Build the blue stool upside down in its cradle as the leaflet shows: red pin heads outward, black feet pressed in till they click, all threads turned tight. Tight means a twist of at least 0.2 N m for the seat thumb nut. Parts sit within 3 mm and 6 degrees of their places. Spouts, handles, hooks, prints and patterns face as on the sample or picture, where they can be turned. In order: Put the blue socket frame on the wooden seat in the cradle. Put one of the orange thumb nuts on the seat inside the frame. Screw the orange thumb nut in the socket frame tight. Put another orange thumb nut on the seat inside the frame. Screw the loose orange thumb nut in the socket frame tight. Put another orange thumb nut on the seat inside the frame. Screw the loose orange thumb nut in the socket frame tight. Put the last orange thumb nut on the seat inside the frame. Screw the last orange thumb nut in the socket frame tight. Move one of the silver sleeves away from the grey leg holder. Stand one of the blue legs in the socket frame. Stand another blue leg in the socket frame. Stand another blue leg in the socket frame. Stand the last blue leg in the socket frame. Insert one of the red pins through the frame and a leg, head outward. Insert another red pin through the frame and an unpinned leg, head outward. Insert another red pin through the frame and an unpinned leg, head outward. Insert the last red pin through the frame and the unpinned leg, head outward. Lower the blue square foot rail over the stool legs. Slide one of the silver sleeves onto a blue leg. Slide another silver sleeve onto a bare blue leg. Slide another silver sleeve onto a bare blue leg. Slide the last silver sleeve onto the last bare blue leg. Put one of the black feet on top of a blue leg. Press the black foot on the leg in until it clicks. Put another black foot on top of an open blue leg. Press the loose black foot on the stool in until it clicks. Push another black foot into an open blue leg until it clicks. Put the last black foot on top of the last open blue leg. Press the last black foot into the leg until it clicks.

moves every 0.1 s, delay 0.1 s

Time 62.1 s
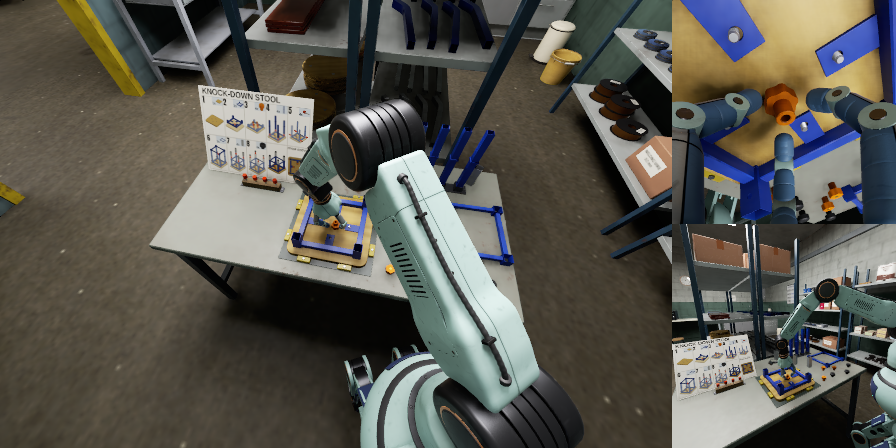C557 R499683374525597507592474530041t500471647i525514647m475514647e511558320

R501503500
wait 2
Rt500506500i494497500m505497500
Ri496498500m504498500
Rt500509497i487493495m512493495
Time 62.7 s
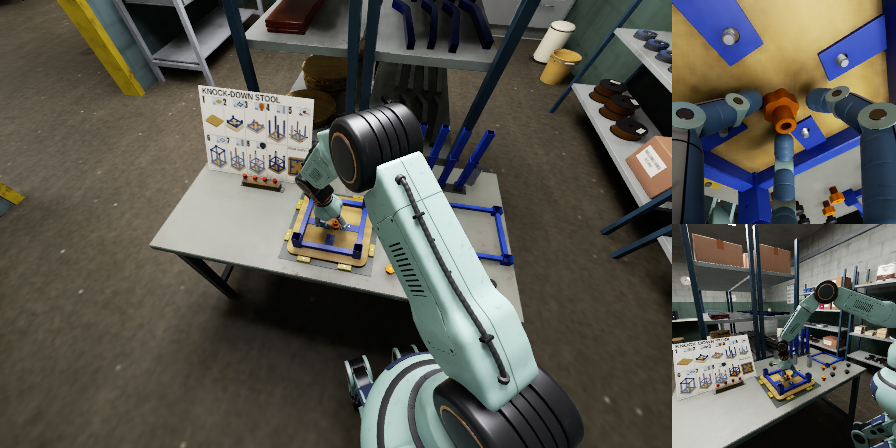C557 R499684374525597508592474530036t500474647i523513647m477513647e511558320

Rt500504500i496497500m504498500
Rt500504501i497498501m503498501
Ri499500502m500500502
Rt500503500i498499500m503498500
